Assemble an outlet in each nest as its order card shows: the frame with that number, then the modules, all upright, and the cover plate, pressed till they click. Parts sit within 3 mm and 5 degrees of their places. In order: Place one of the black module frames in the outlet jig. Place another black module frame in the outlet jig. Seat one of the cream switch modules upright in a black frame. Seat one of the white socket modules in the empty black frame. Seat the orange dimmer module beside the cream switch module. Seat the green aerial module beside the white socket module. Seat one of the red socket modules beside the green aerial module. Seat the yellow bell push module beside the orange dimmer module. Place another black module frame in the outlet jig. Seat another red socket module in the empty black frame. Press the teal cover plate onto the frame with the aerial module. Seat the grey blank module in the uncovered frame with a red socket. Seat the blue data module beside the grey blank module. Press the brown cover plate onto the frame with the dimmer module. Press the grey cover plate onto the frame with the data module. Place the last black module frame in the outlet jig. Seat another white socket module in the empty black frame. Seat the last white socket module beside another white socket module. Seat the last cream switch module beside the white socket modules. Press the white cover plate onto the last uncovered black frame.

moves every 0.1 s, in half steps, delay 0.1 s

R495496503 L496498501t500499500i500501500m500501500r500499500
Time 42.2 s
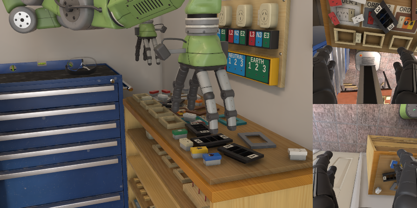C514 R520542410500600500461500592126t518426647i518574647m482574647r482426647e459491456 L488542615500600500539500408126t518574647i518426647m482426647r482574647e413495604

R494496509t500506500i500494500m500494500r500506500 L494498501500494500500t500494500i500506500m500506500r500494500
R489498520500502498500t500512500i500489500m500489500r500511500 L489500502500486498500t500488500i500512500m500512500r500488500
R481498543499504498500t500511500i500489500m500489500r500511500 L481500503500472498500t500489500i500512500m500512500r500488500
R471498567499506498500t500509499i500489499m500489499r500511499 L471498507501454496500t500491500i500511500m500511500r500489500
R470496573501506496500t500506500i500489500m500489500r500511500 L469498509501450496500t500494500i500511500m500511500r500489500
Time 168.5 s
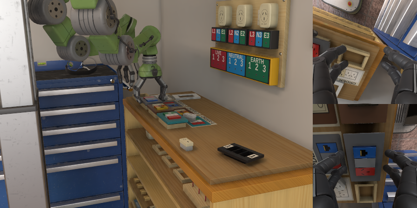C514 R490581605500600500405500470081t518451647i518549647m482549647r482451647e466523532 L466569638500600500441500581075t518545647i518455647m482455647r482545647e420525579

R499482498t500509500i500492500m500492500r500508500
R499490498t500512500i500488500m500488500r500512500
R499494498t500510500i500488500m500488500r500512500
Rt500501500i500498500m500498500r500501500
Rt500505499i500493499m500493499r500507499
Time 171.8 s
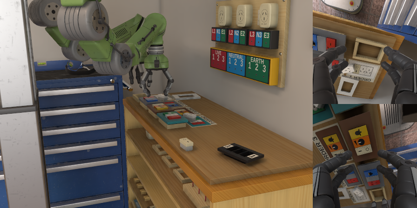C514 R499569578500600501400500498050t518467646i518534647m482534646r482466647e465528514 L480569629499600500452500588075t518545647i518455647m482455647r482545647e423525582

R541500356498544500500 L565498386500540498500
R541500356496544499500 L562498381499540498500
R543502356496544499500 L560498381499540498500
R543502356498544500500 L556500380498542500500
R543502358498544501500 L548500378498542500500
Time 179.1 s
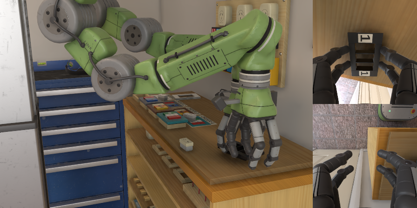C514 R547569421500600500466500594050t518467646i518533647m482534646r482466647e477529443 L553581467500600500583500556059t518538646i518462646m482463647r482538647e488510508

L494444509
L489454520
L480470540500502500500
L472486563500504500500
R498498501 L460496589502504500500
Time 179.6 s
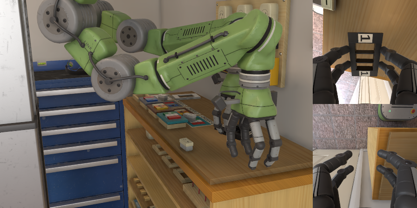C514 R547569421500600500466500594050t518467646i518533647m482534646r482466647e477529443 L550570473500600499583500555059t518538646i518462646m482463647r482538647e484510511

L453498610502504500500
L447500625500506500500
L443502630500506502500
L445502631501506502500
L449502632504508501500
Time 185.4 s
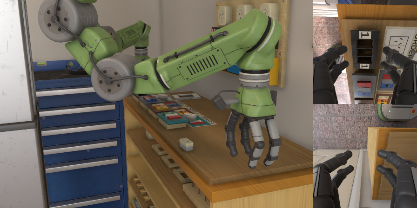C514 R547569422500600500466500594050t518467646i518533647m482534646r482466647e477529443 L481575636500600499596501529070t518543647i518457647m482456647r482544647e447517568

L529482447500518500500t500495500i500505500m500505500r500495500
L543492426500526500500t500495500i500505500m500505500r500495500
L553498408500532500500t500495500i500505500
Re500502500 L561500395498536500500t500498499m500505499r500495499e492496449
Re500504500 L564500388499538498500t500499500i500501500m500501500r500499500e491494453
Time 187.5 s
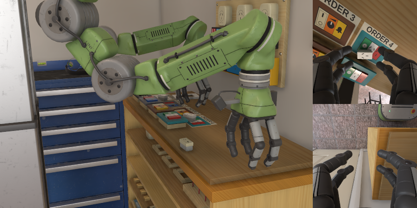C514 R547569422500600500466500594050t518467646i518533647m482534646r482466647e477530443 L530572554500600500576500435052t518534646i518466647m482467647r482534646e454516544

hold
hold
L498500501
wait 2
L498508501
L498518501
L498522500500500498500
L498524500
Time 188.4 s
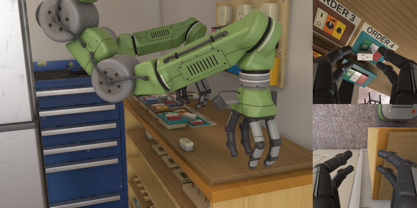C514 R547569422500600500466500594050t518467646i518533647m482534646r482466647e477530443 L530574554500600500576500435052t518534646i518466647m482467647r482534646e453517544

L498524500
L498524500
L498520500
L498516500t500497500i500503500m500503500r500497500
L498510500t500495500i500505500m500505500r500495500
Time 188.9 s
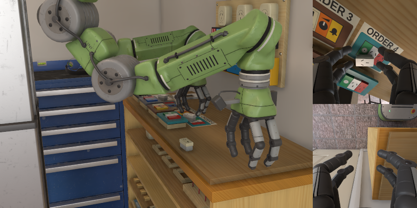C514 R547569422500600500466500594050t518467646i518533647m482534646r482466647e477530443 L530581554500600500576500435052t518534646i518466647m482467647r482534646e453519543

L498506501i500505500m500505500
L498502501t500495500i500505500m500505500r500495500
Lt500495500i500505500m500505500r500495500
Lt500495500i500505500m500505500r500495500
Lt500495500i500505500m500500499r500501500
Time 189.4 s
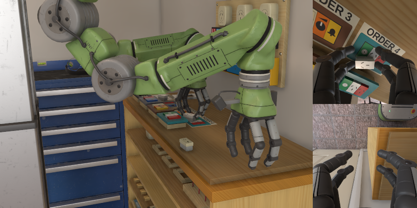C514 R547569422500600500466500594050t518467646i518533647m482534646r482466647e477530443 L530582554500600500576500435039t518527646i518472647m482472647r482529647e453520543

Lt500495500i500505500m500500499r500501500
Lt500495500i500505500
Lt500495500i500505500
Lt500495500i500505500m500499500
Lt500495500i500505500
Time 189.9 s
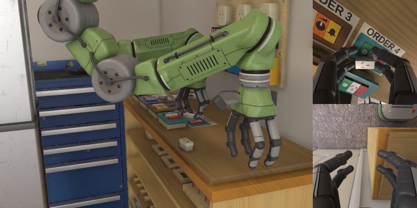C514 R547569422500600500466500594050t518467646i518533647m482534646r482466647e477530443 L530582554500600500576500435024t518519646i518479647m482472646r482530647e453520543

Lt500495500i500505500
Lt500495500i500505500
Lt500496500i500505500
Lt500496500i500505500
L498492500t500496500i500505500
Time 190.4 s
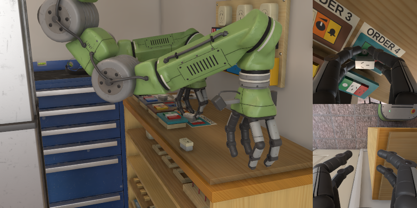C514 R547569422500600500466500594050t518467646i518533647m482534646r482466647e477530443 L530582554500600500576500435009t518512646i518486647m482471646r482530647e453520543

L498480500t500496500i500505500
L498462501t500496500i500506500
L498450501i500503499r500499499
L495444505500494500500t500495498i500508497m500509499r500490498
L491448510500484500500t500498500i500503500m500501501r500498500
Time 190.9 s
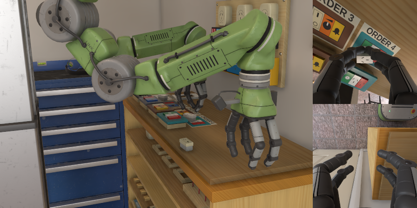C514 R547569422500600500466500594050t518467646i518533647m482534646r482466647e477530443 L530575554501600500576500435000t518507647i518493647m482471646r482529647e453518543

L484464523498466500500t500498500i500503500m500504500r500496500
L477482536498448500500m500504501r500497501
L467492550496426499500m500505500
L461496560496410499500m500505500r500496500
L457500568496400499500m500506500r500495500
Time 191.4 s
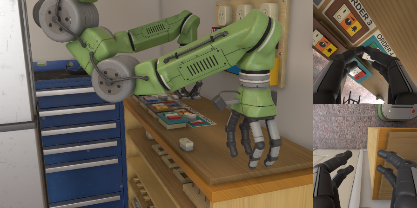C514 R547569421500600500466500594050t518467646i518533647m482534646r482466647e477530443 L525567562502600499595498470000t518506647i518493648m482478647r482523647e450516545

L454502569494396499500m500505500r500495500
Re500502500 L454500569494394499500m500505500r500495500e480508505
L454498569494394501500m500505500r500495500
L454500569493394502500m500505500r500495500
L454500569491394502500m500505500r500495500
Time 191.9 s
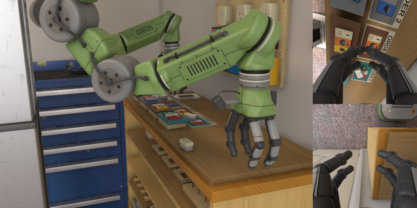C514 R547569422500600500466500594050t518467646i518533647m482534646r482466647e477530443 L513567580506600496579498561000t518506647i518493648m482485647r482516647e444520546

L454500571491394502500m500505500r500495500
L454500571491394502500m500505500r500495500
L454500569491394504500m500506500r500495500
L454498569489394503500m500506500r500495500
L456498570489394503500r500495500
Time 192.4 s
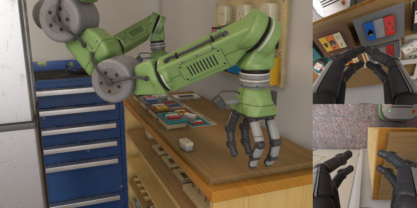C514 R547569422500600500466500594050t518467646i518533647m482534646r482466647e477530443 L502567599509599494492507599000t518506647i518493648m482492647r482509647e443523550

L454500569487394503500t500494498i500508497m500505498r500495498
L454500569486394505500m500505497
L454500569486394505500t500495498i500507497m500504497
L455502567486398507500
L457506566484402506500m500504498
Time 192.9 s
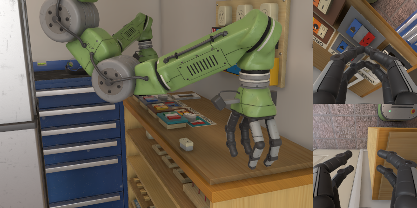C514 R547569422500600500466500594050t518467646i518533647m482534646r482466647e477530443 L490567618513599492412515546000t518505647i518493648m482494647r482507647e444526559

L463512557486414505500r500496498
L468516546491430504500m500505498
L478514530493452502500
L486510517495470503500t500496498
L492504506498486501500
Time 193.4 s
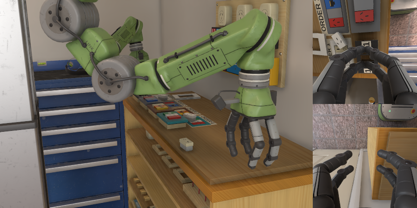C514 R547569422500600500466500594050t518467646i518533647m482534646r482466647e477530443 L481571632515598490404512475000t518505647i518493648m482494646r482507646e445527568

hold
L500498500502500500500t500497498i500506497
hold
hold
Lm500504498
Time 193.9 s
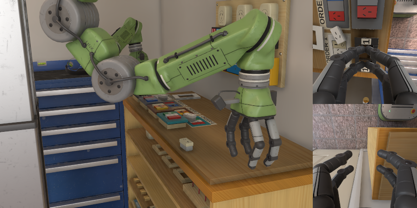C514 R547569422500600500466500594050t518467646i518533647m482534646r482466647e477530443 L481571633515598490406511469000t518506647i518494647m482494646r482507646e445528569

hold
L497498497i500505497
L497498495t500497498
hold
Li500505498
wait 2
L511500497500494502500t500499499i500503499m500502499r500498499
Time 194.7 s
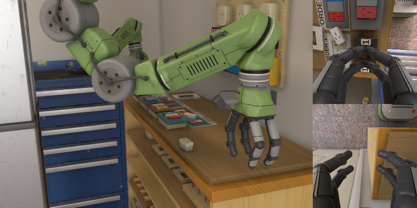C514 R547569422500600500466500594050t518467646i518533647m482534646r482466647e477530443 L480571633515598490406511469000t518506646i518494647m482494646r482507646e445528569

L526500494501486504500t500507500i500494500m500495500r500505500
L547498491503472511500t500516500i500484500m500486500r500514500
L569498488506462516500t500518500i500481500m500483500r500516500
L579500487506458516500
L578502486507458514500t500505500i500493500
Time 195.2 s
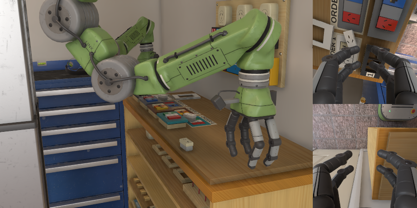C514 R547569422500600500466500594050t518467646i518533647m482534646r482466647e477530443 L492572631507600495414504449027t518522646i518479647m482481646r482519646e449528569

L558502490506466510500
L533500492505480505500t500499500
L513498497503490503500i500501500
L502498499
hold
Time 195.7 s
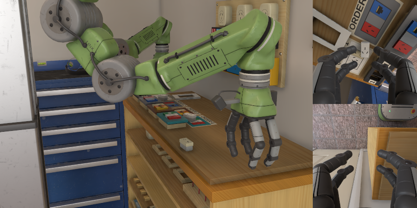C514 R547569422500600500466500594050t518467646i518533647m482534646r482466647e477530443 L504572629500600500427500431033t518524646i518475647m482476646r482523646e457528570

Lt500499500
L498500500i500501500m500501500
L498508500
L498516500
L496520499
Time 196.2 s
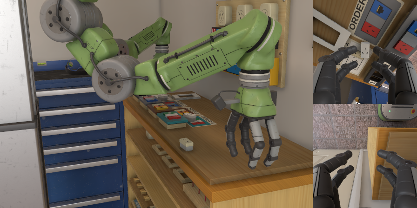C514 R547569422500600500466500594050t518467646i518533647m482534646r482466647e477530443 L504574629500600500427500431031t518523646i518477646m482477646r482523646e457528570

L496522499
L496524499
L499524498
L499520498
L498514500t500498500i500502500m500502500r500498500
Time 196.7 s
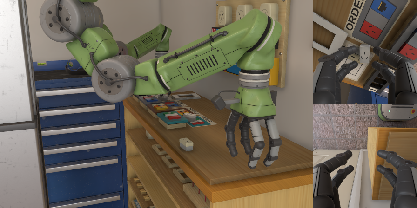C514 R547569422500600500466500594050t518467646i518533647m482534646r482466647e477530443 L503580629500600500427500431030t518523646i518477646m482477646r482523646e456530569

L498510500t500496500i500505500m500504500r500496500
L498506500
Lt500496500i500505500m500504500r500496500
Lt500496500i500505500m500504500r500496500
L499498498t500496500i500505500m500504500r500496500
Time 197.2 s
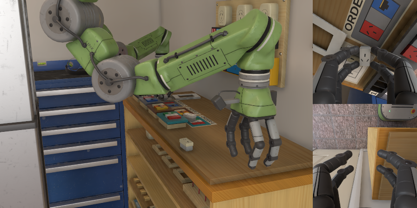C514 R547569422500600500466500594050t518467646i518533647m482534646r482466647e477530443 L503582629500600500427500431021t518519646i518482647m482481646r482519646e456530569

Lt500501500i500500499m500501500r500496500
Lt500498499i500505498m500504499r500496499
L498490500t500494498i500510496m500509497r500492497
L498478500t500490497i500514495m500513495r500488495
L498460500
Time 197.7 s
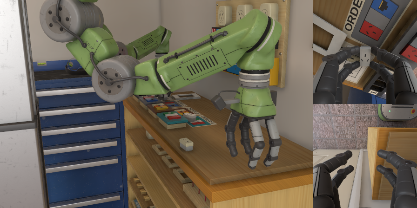C514 R547569422500600500466500594050t518467646i518533647m482534646r482466647e477530443 L503581629500600500427500431018t518518646i518483646m482483646r482517646e456530569

L498448500498502500500
L496450501498508500500
L491460502498516500500
L482476506499532498500
L474490512499550496500
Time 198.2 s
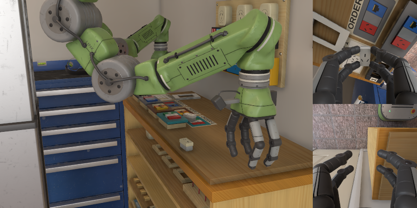C514 R547569422500600500466500594050t518467646i518533647m482534646r482466647e477530443 L502570630501600499421501438017t518517646i518484646m482483646r482517646e457527571

L465498516498570493500
L460498519500586492500
L455498522500594492500
L454500522500598490500
L454500522503600488500
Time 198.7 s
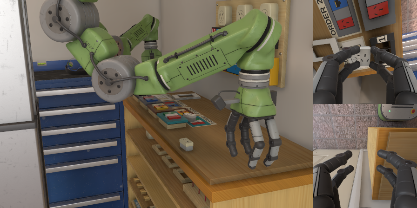C514 R547569422500600500466500594050t518467646i518533647m482534646r482466647e477530443 L493569635507600496400507506017t518517646i518484646m482483646r482517646e452525572

L454500522505600487500
L454500522507596487500
L456502520507592487500
L463506516507580489500
L470510513507564489500
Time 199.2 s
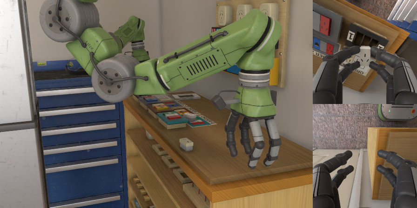C514 R547569422500600500466500594050t518467646i518533647m482534646r482466647e477530443 L481570641513599492443514581017t518517646i518484646m482483646r482517646e447522575

L480510507504544493500
L486506505503526497500
L493502502502512499500
hold
hold
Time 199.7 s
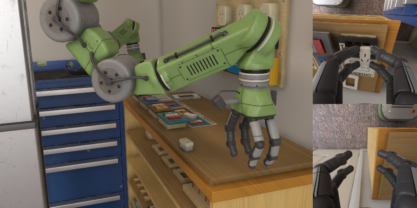C514 R547569422500600500466500594050t518467646i518533647m482534646r482466647e477530443 L477572643515598490470514594017t518517646i518484646m482483646r482517646e445521576

L499508496
L501516496
L501516496
L500512498
L500510498
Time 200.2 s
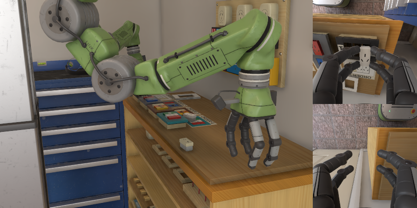C514 R547569422500600500466500594050t518467646i518533647m482534646r482466647e477530443 L478575642515598490470514594017t518517646i518484646m482483646r482517646e445522576

L500506498
L496502499
L494500501502500500500
L496500499508500510500
L503500497514500520500
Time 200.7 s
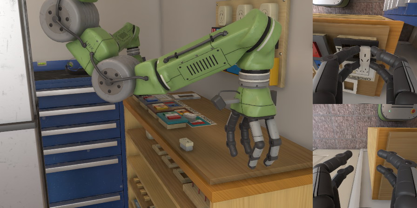C514 R547569422500600500466500594050t518467646i518533647m482534646r482466647e477530443 L477577643514599491470513594017t518517646i518483646m482483646r482517646e445523575

L506502493517500525500
L506502493514500520500
L503502495
L500502498500500500500t500494497i500509497m500509497r500491497
Lt500498499i500503499m500503499r500497499
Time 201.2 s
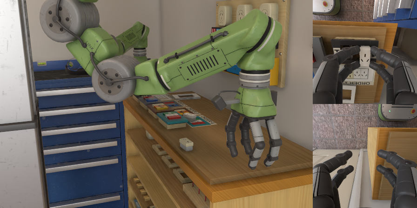C514 R547569422500600500466500594050t518467646i518533647m482534646r482466647e477530443 L478577642499600501469499595017t518517646i518484646m482483646r482517646e448524571

Lt500501500i500499500m500499500r500501500
Lt500501500i500499500m500499500r500501500
Lt500502500i500498500m500498500r500502500
Lt500502500i500498500m500498500r500502500
Lt500502500
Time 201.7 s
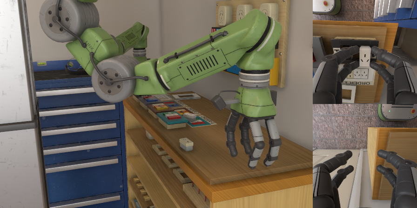C514 R547569422500600500466500594050t518467646i518533647m482534646r482466647e477530443 L478578642500600501469499595022t518519646i518481646m482481646r482519646e448524571

Li500498500
Lm500499500r500501500
hold
Li500499500m500499500r500501500
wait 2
L500484500
L500472500t500498500i500502500m500502500r500498500
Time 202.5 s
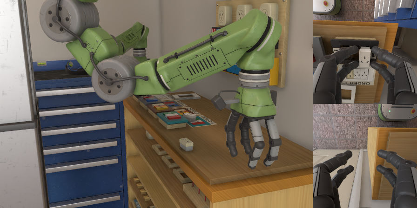C514 R547569422500600500466500594050t518467646i518533647m482534646r482466647e477530443 L478578642500600501469499595026t518521646i518479646m482479646r482521646e447524571

L502476500t500496500i500505500m500504500r500496500
L506488499
L508494500t500496500i500505500m500504500r500496500
L508496502498500500500t500496500i500505500m500504500r500496500
L508498502t500496500i500505500m500504500r500496500
